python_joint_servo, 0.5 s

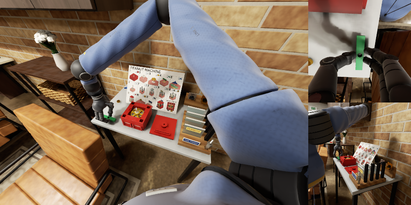R joints 115 4 -119 106 -58 16 49, 655 130 14, 0 0 -100, -78 63 0, 16, tips 0 -19 176, 15 19 178, -15 19 178. Torso joints 603. Base. Head -19 43. Camera 136 -28 575, 68 -23 -69, -32 -95 0
arm.servo_j([2.005, 0.074, -2.080, 1.856, -1.008, 0.284, 0.856])
arm.gripper.move(0.016)
arm.move_thumb(0.000, -0.019, 0.176)
arm.move_index(0.015, 0.019, 0.178)
arm.move_middle(-0.015, 0.019, 0.178)
torso.move(0.603)
base.move(0.000, 0.000, 0.000)
head.move(-0.326, 0.759)

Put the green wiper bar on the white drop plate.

arm.servo_j([2.143, 0.206, -2.052, 1.967, -1.040, 0.382, 0.824])
arm.gripper.move(0.002)
arm.move_thumb(0.000, -0.003, 0.170)
arm.move_index(0.015, 0.006, 0.173)
arm.move_middle(-0.015, 0.006, 0.173)
torso.move(0.602)
